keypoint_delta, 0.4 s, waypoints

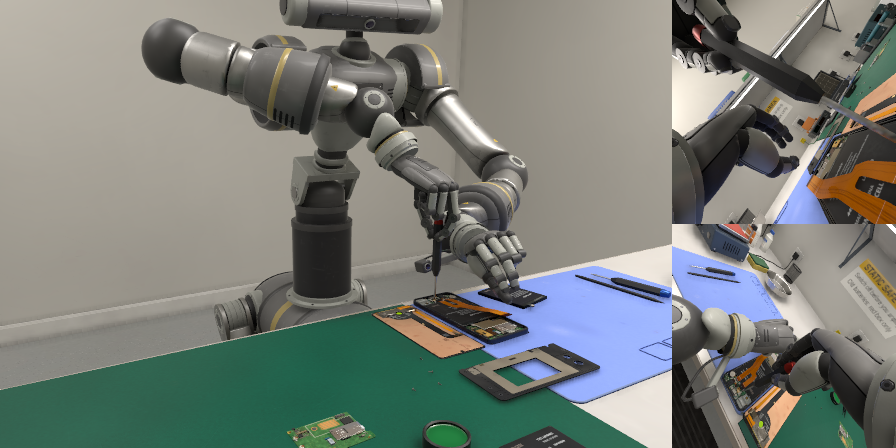R 145 183 736, 6 100 -7, 81 -8 -58, 2, tips 13 32 104, 20 47 106, 5 46 106, -8 36 47, -19 35 43. L 226 242 657, 30 57 -76, 15 77 63, 19, tips 13 -24 104, 20 -55 105, 6 -55 105, -8 -34 56, -18 -32 50. Camera 298, 0 23 97, 100 0 0

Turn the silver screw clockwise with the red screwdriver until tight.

R499500496506499497505499516t501511496i499492497m500495498r500500500l500500500 L500500500501504502499497497t500501500i501500500m500500500r500500500l500500500
